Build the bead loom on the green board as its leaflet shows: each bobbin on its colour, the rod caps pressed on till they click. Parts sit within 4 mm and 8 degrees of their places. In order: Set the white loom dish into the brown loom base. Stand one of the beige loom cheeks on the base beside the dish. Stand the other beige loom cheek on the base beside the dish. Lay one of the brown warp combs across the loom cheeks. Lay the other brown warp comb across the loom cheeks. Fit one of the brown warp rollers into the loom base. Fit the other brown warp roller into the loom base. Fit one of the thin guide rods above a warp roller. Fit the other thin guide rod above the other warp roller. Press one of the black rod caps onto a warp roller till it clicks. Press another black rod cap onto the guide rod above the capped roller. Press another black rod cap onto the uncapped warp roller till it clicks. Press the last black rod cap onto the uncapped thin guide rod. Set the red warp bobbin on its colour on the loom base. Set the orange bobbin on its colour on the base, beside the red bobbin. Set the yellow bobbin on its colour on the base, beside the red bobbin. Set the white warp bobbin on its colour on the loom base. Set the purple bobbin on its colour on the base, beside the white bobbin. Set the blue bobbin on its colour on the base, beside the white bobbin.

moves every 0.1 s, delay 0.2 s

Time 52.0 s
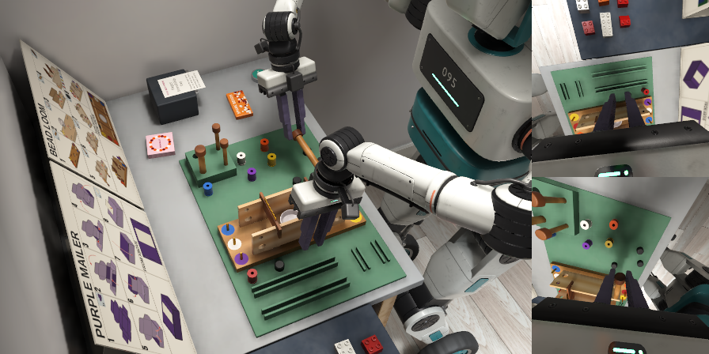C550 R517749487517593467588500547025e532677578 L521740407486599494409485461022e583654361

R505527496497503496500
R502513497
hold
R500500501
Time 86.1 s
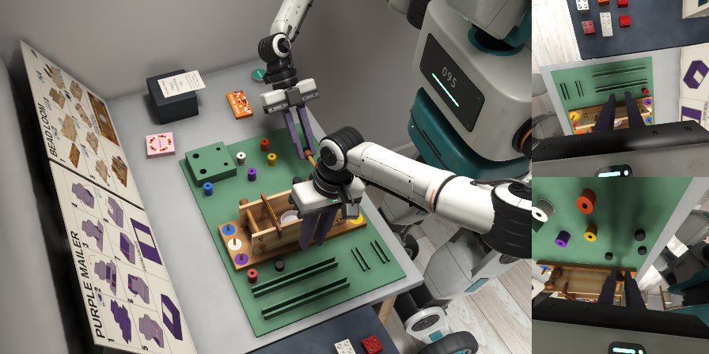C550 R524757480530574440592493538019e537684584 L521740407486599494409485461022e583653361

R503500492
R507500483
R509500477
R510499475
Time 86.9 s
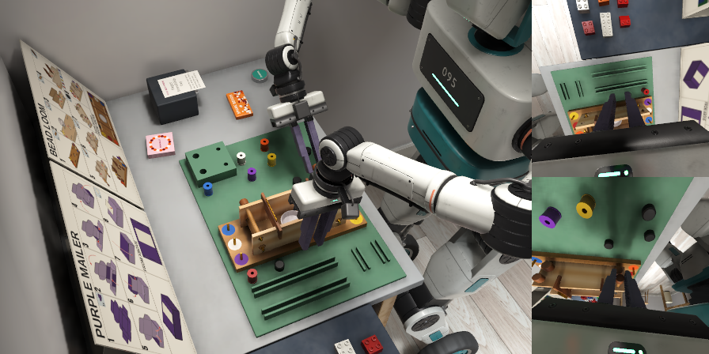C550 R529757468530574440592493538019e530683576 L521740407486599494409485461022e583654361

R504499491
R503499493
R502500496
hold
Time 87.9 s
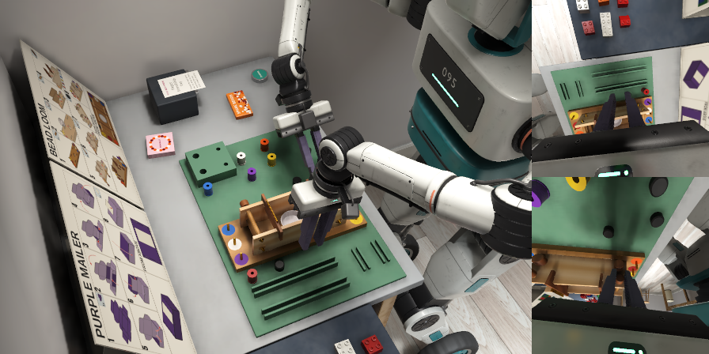C550 R532757461530574440592492537019e526682571 L521740407486599494409485461022e583654361

hold
hold
R499499501 L500499501500501500500
R497493505 L500497505499504500500
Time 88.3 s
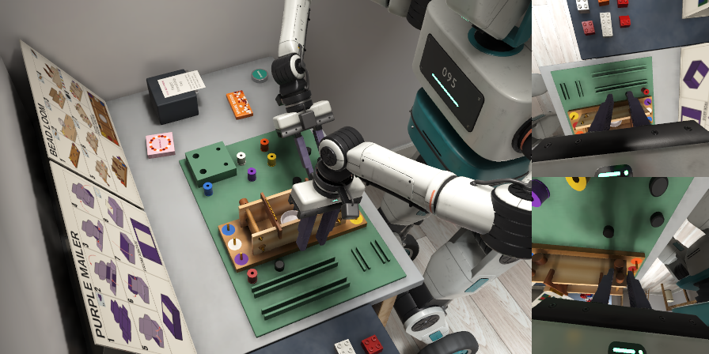C550 R532757461530574440592492537031e526682571 L521740407486599494409485461033e583654361

R494487510 L499493510498509501500
R489486516502500501500 L498489517496515502500
R483488520504500502500 L498487523495520502500
R469494526507499505500 L498488528494523502500
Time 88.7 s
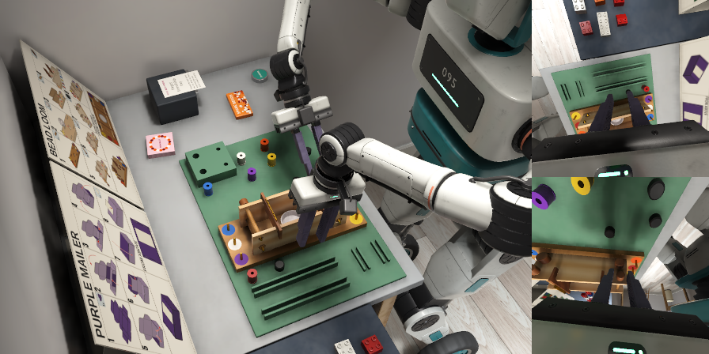C550 R531754463530574440593493537031e528681573 L521738409485599494407484467033e583653362

R457502531511499507500 L498491531494524502500e489490519
R451506534514499509500e497487494 L497495533494525502500
R450506535515499509500e495486491 L497498534495525502500
R453505533514499508500 L498500534495525503500
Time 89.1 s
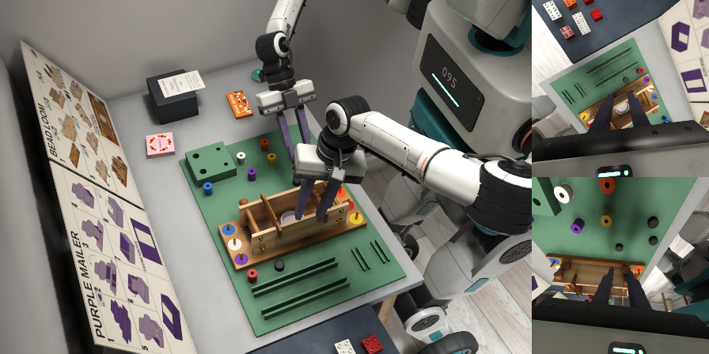C550 R518751474525581448593495537031e530678576 L520733421479597491402479501033e578649369

R458505530512499507500 L498500535494525503500
R469503521509500506500 L497499536494525502500
R482502513506500504500 L497499536495525502500
R492501505 L498500535495525503500
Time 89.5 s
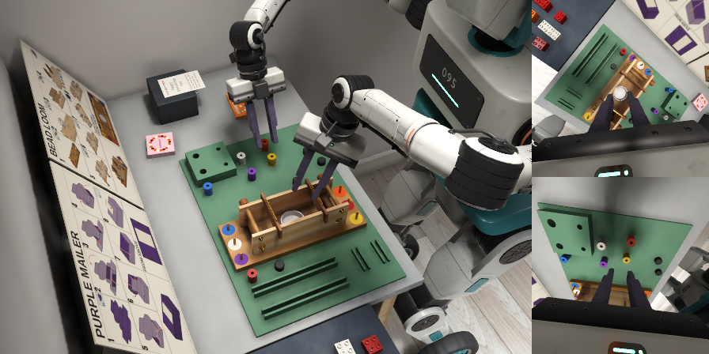C550 R497754488516592465592499538031e528674573 L519733436472596491411478540033e572648378

L498501535495526503500
L498502534494525503500e491499521
L498505531494525503500e492500520
L498511527495525502500e492505515
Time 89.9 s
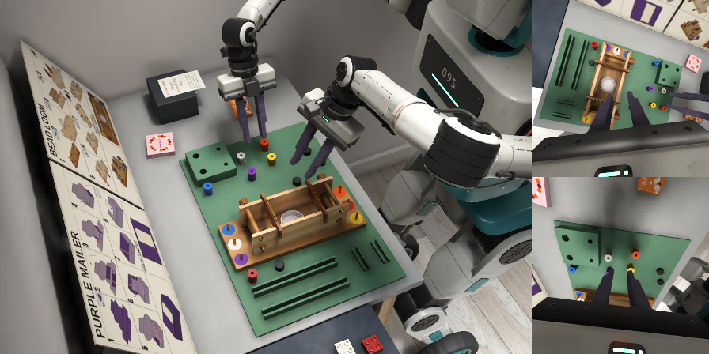C550 R493754492513595470592500538031e527674571 L518733452466594495434480573033e567648388

L498518522495525502500
L498525518495525503500
L500530515495525503500
L500531513494525503500
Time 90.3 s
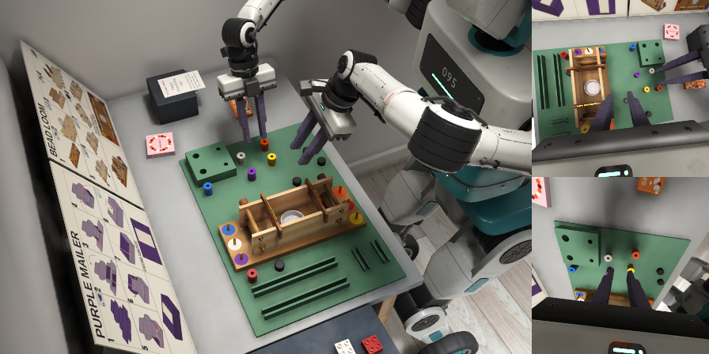C550 R493754492512595470592500538031e527674571 L517737464462592501467486593033e563650395

L499532512494525503500
L499531512495524502500
L500529511496521502500
L500526508497515502500
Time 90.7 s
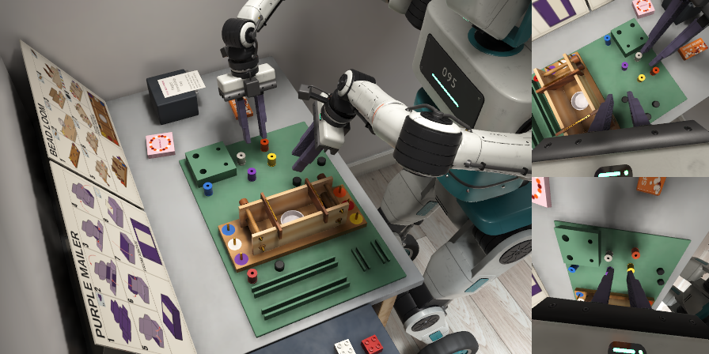C550 R493754492512595470592500538031e527674571 L517751470460591507506494600033e559657399

L500521505498509501500
L500512502499504500500
hold
hold
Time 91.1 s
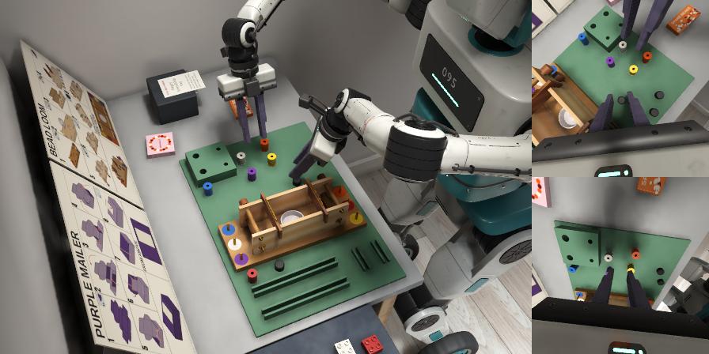C550 R493754492512595470592500538031e527674571 L517763473460591512529500596033e557664401

hold
R500500501500500500469 L500510499500500501500
L500520499
L500522500
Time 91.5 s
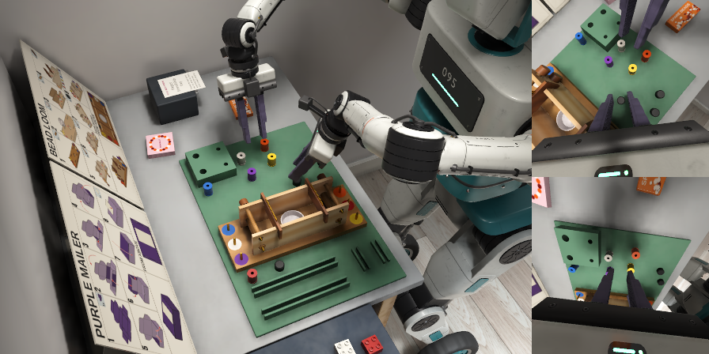C550 R493754492512595470592500538031e527674571 L516764474460591513530500595033e556665401

L500519500
L500511500
hold
hold
